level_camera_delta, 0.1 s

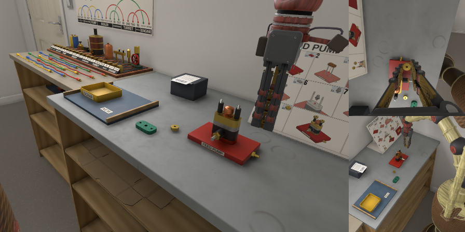R 211 201 419, 0 100 0, -55 0 -83, 22. Camera 1194, 3 45 89, 100 -6 0

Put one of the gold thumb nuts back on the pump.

R482476537499451500478
